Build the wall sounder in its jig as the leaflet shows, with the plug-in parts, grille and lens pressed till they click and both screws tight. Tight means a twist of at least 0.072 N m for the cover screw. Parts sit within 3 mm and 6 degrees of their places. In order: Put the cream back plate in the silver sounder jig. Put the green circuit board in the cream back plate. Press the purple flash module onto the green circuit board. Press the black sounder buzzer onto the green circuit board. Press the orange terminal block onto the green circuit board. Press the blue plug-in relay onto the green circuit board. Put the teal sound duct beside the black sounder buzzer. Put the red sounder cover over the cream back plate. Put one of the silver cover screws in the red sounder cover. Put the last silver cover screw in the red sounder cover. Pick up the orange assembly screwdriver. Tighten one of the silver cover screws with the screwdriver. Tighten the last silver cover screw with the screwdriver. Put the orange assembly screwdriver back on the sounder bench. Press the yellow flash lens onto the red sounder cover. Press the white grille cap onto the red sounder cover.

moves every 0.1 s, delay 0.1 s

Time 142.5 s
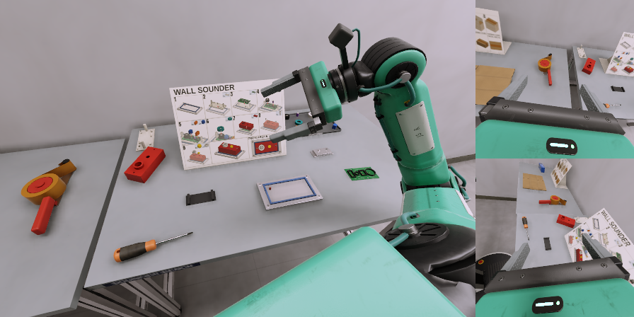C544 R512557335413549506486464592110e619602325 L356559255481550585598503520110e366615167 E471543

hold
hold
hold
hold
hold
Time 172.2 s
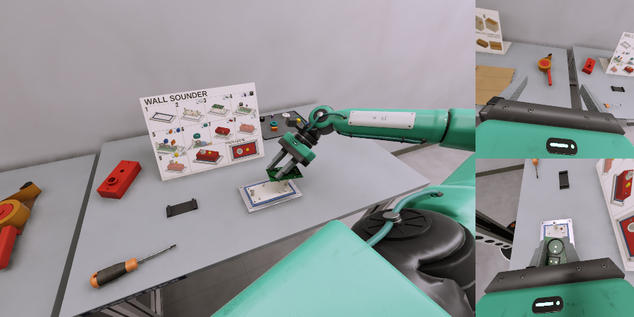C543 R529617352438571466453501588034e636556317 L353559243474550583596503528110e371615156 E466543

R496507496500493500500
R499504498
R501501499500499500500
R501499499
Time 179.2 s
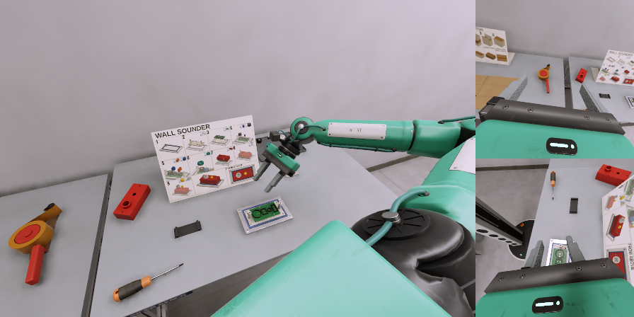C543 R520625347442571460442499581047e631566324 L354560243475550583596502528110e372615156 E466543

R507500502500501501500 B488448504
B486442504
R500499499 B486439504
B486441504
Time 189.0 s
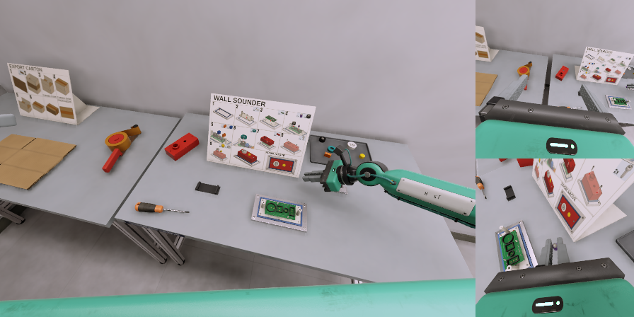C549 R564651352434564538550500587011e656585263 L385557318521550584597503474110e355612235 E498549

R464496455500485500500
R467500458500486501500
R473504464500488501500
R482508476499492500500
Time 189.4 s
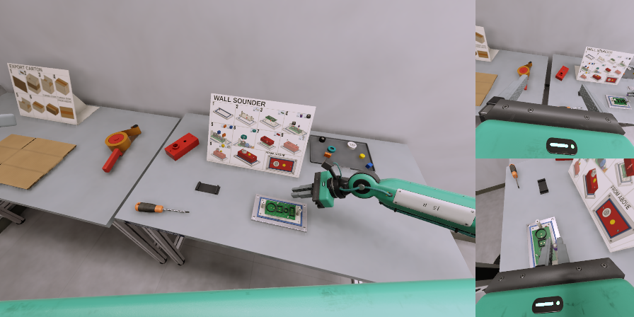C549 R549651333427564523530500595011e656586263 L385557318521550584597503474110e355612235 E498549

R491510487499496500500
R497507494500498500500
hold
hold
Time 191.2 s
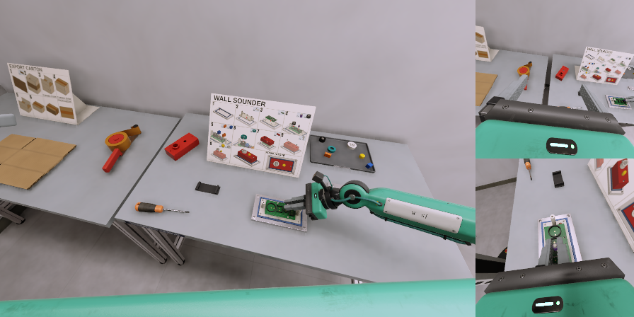C549 R544658327425565517522500597011e654591264 L385557318521550584597503474110e355612235 E498549

hold
hold
R501499500
hold
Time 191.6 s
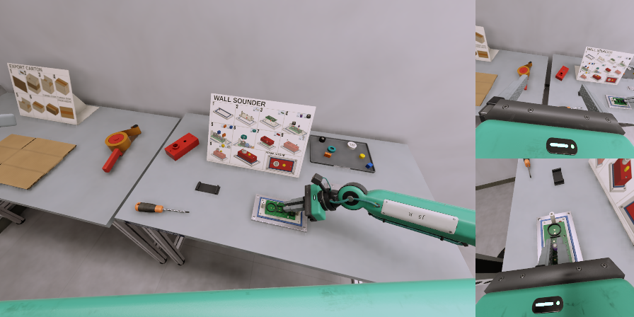C549 R544660327425565517522500598011e654592264 L385557318521550584597503474110e355612235 E498549

hold
R500499499
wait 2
R500501499501500499500
R500502499502500499500
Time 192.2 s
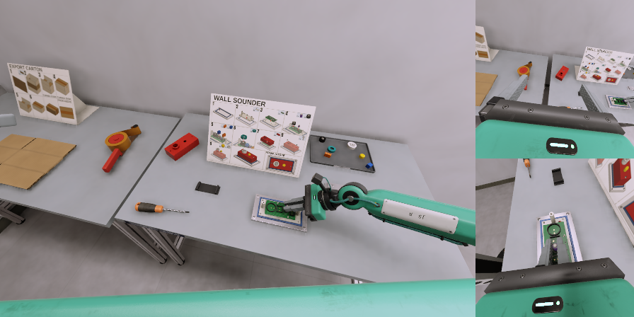C549 R544660327426565517522500597011e654592264 L385557318521550584597503474110e355612235 E498549

R500504499
R501506499
R501506499
R500506499
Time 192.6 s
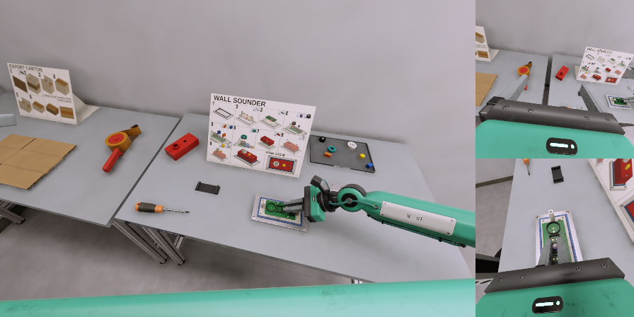C549 R544662327426565518522499597011e654592265 L385557318521550584597503474110e355612235 E498549

hold
hold
hold
R501506498
R501510498
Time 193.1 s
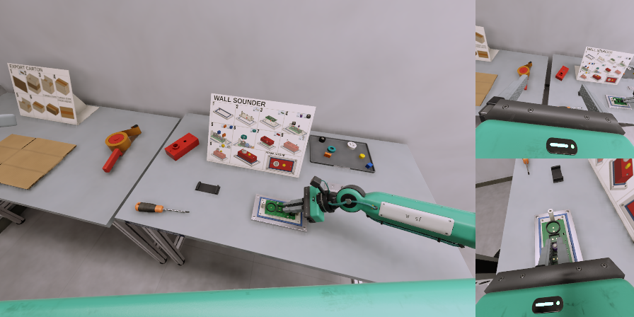C549 R544663327426565518522498597011e654593265 L385557318521550584597503474110e355613235 E498549

hold
hold
hold
R500506498
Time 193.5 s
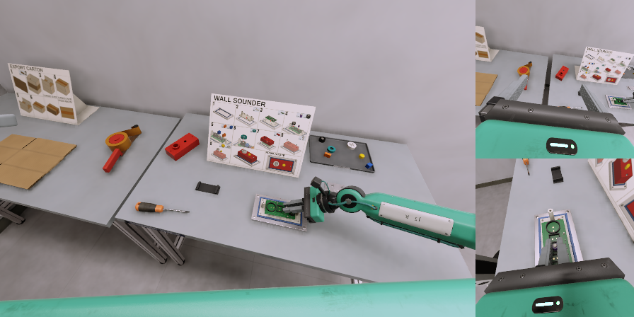C549 R544663328425564519522498597011e654593265 L385557318521550584597503474110e355613236 E498549

R500503498
R500500498
R500497498
hold
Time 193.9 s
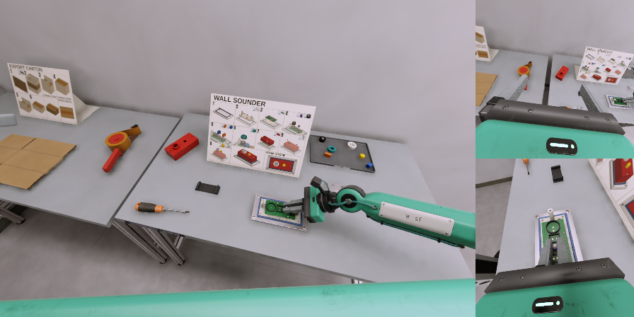C549 R544663327426565518522498597011e654593264 L385557318521550584597503474110e355612235 E498549

hold
hold
hold
R500501499
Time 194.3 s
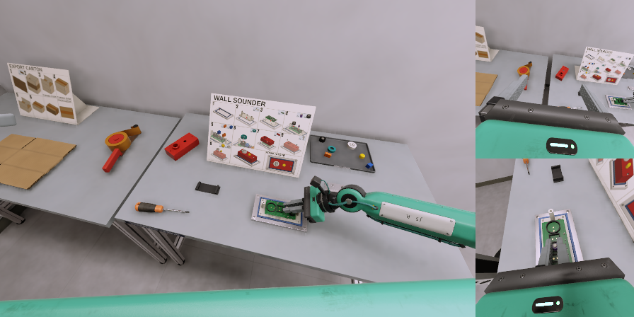C549 R544662327426565518522499597011e654593264 L385557318521550584597503474110e355612235 E498549

R500502499500500500512e499499504
R500502499
hold
hold
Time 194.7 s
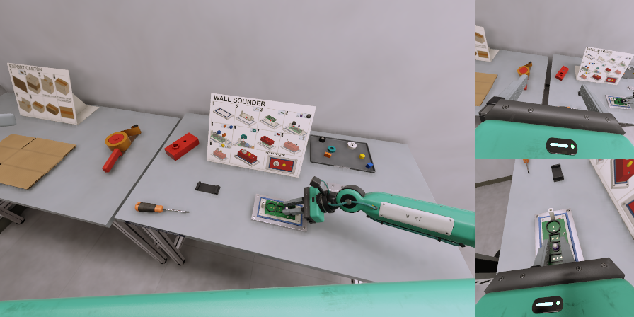C549 R544663327426565518522499597023e654592265 L385556318521550584597503474110e355612235 E498549

hold
hold
R501490499
R503481502500502500500
R515479514500506500500
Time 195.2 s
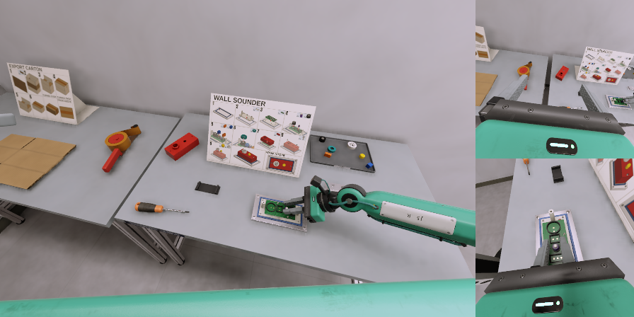C549 R544660327426565518523499597023e654592265 L385556318521550584597503474110e355612235 E498549

R528484526500511500525
R537493534500515500500
R540501538500516500500
R541505539500517500500
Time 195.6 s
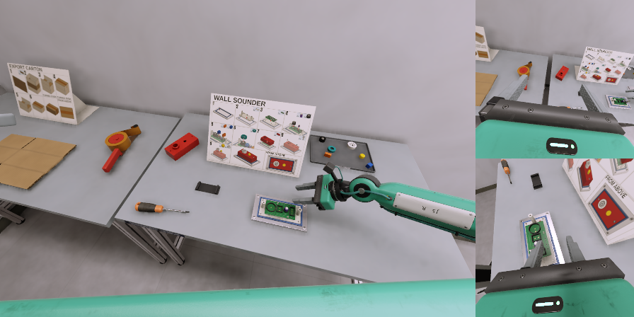C549 R556655339430565530539499592048e657586262 L385556318521550584597503474110e355612235 E498549

R541506539500518500500
R541506539501518500500
R539506540501518500500
R537505542500519500500
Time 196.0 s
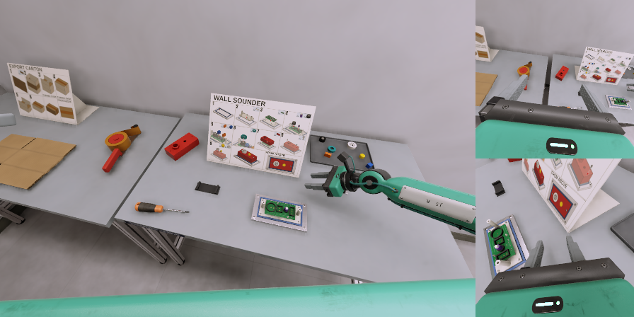C549 R573658356440565547561499579048e657585261 L385556318521550584597503474110e355612235 E498549

R534504545500519500500
R532503546500519500500e492507517
R530502547501519499500
R527502548501519499500
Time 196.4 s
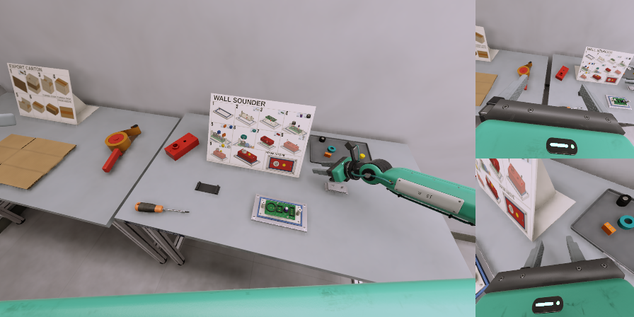C549 R587660375455565561580500560048e655588266 L385556318521550584597503474110e355612235 E498549

R525502550500519500500
R523501551500519500500
R522500552501519499500
R520500553501518499500e473520532
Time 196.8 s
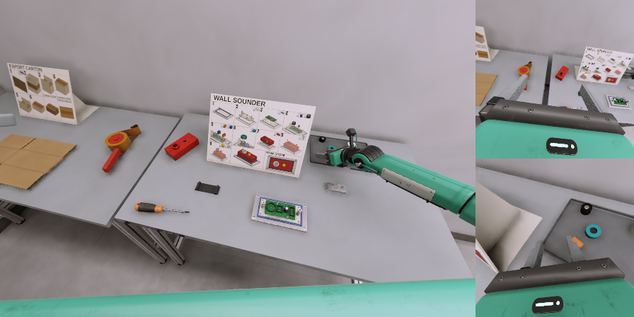C549 R598661396473565571593500536048e648595274 L385556318521550584597503474110e355612235 E498549

R519499552500517499500
R517499549500515499500
R515499542501513499500
R511498531501509499500
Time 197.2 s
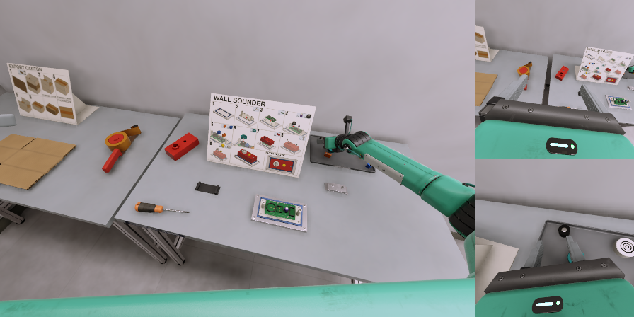C549 R606662417490565575599500514048e637602287 L385557318521550584597503474110e355612234 E498549

R507498519500506499500
R503498509
hold
hold
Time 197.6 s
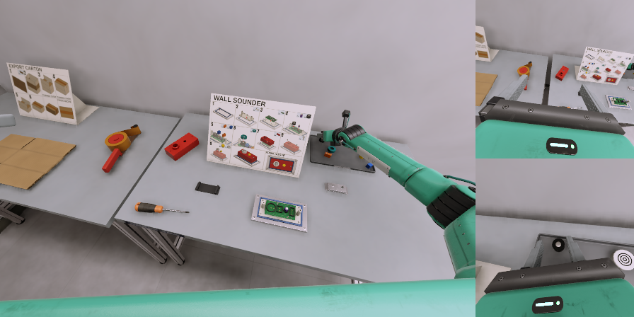C549 R608661424496565576600499507048e630604294 L385557318521550584597503474110e355612234 E498549

hold
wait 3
R503507503501500501494
R505514507502501502500
R504516506
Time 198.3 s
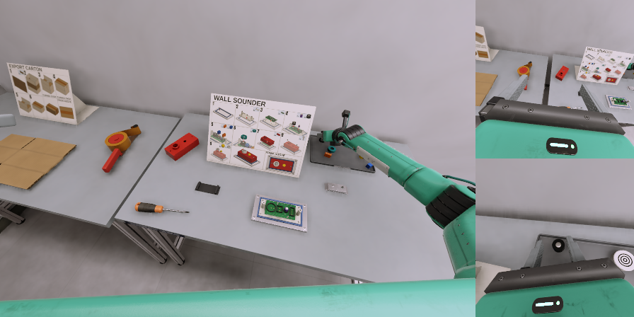C549 R609662425495564576600499507044e629604294 L385557318521550584597503474110e355613235 E498549

R501513502
R500507499
hold
hold
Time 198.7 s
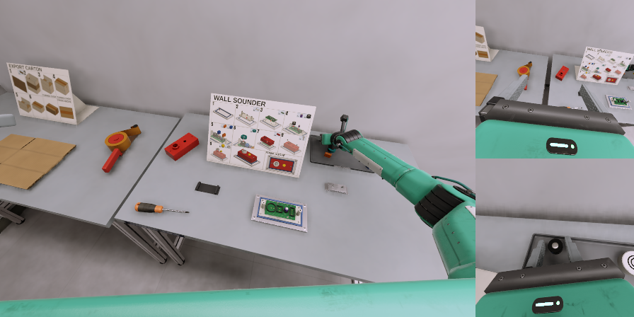C549 R609668427495564577600501506042e626607296 L385557318521550584597503474110e355612234 E498549

R500499499500500500460
R500499499500500500460
R500499499500500500462
hold
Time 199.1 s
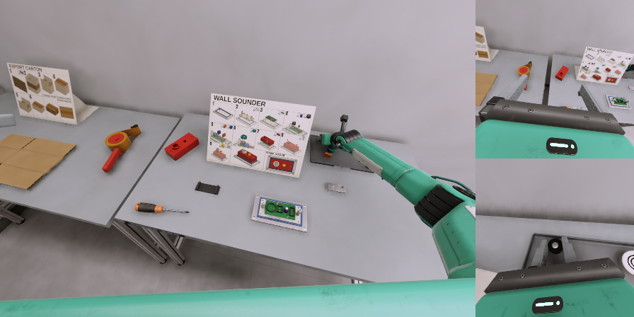C549 R610668427495564577600501506029e626607296 L385557318521550584597503474110e355613234 E498549

hold
hold
R500491499
R499483496500498501500
R497478483500495501500
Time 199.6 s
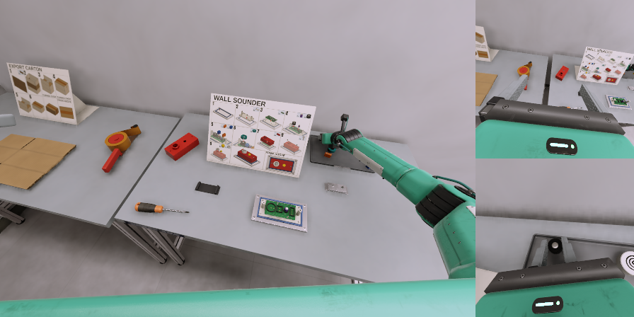C549 R610666427495564577600501506028e626606296 L385557318521550584597503474110e355612234 E498549

R493478467500491500500
R491483454500488500500e536483468
R489489448500486501500e535481466
R488494445499485501500e532480465
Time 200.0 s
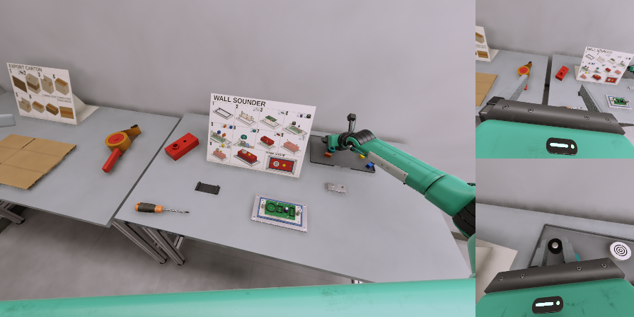C549 R607658413485563576598500519028e638601286 L385556318521550584597503474110e355613235 E498549

R487495444500485500500e528479466
R487495444500485500500
R486494444500484501500
R483495444499483501500
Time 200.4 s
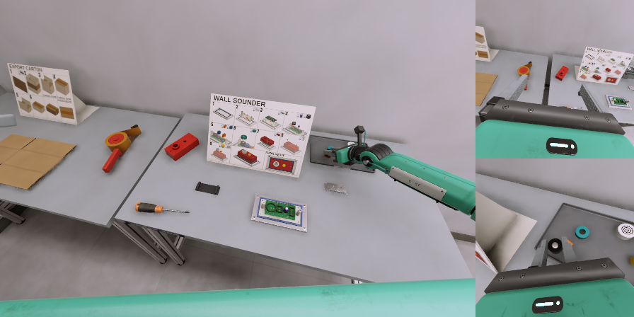C549 R602657390470564571592500540028e651592272 L385557318521550584597503474110e355613235 E498549

R480495445499483501500
R475495448500483500500
R470495450500483500500
R464495454500483500500
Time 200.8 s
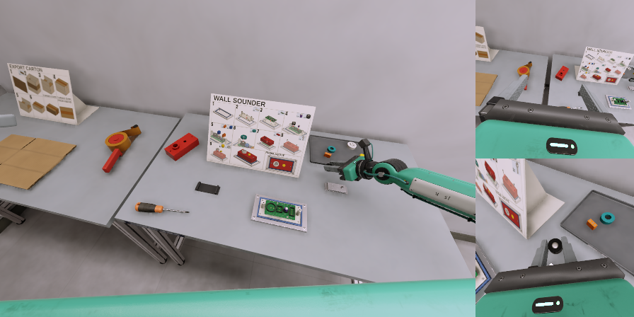C549 R593655369453564561580500560028e658583260 L385557318521550584597503474110e355613235 E498549

R459495457500483501500
R455496462500482501500
R453496467500483500500
R450497471500483500500
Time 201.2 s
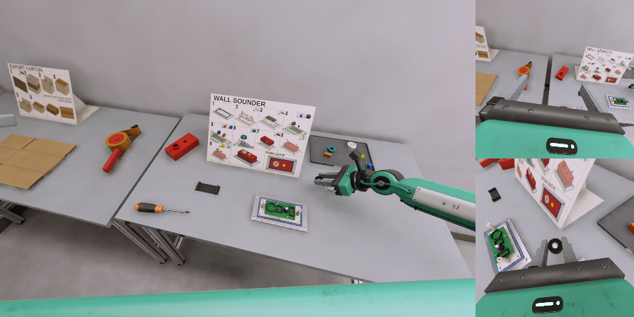C549 R576653352440564548562500578028e659581256 L385557318521550584597503474110e355613235 E498549

R448497473500484500500
R448497474500484501500
R448497475500485501500e489516521
R449498476500486500500
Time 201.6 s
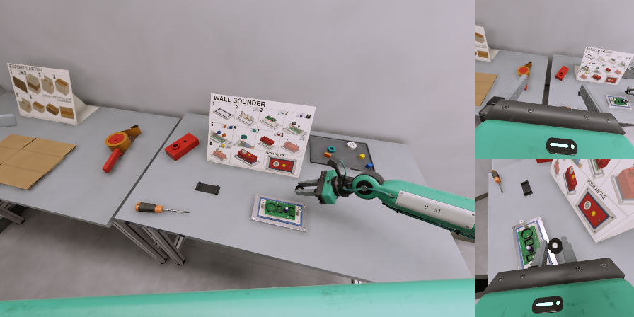C549 R554653340430564533543500590028e657587261 L385557318521550584597503474110e355613235 E498549

R451500476500486500500
R456507478500488500500
R465512482500490500500
R479515489500494500500
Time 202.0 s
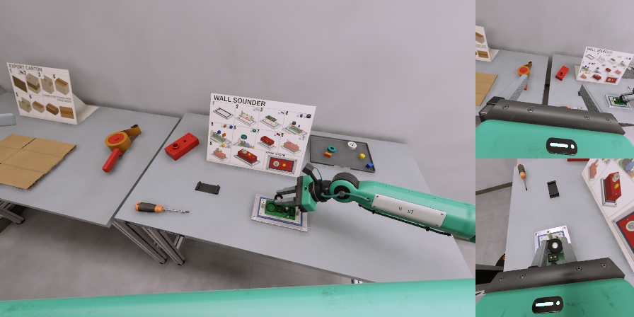C549 R535654331426564519525500597028e651594270 L385556318521550584597503474110e355612235 E498549

R493515495
R500509498
hold
R501499500
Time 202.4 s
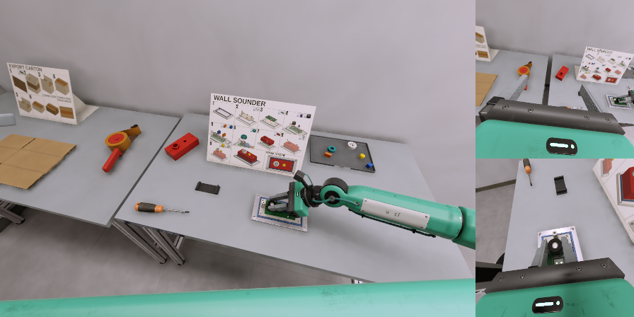C549 R531659329425564516522501598028e648599272 L385556318521550584597503474110e355612235 E498549

hold
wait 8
R500501499501500500500
R500503499501500499500
R500505499
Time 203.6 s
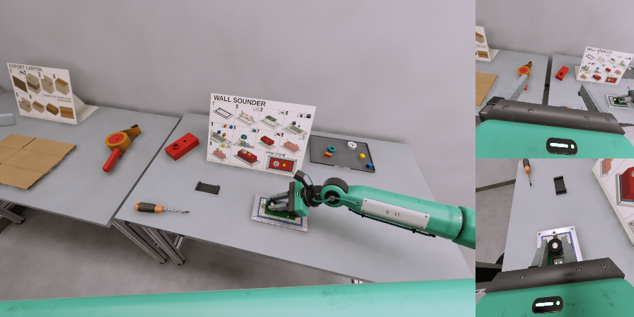C549 R531660330425564517522500598028e648599272 L385556318521550584597503474110e355612235 E498549

R500506499
R500507499
R501506499
R501507498
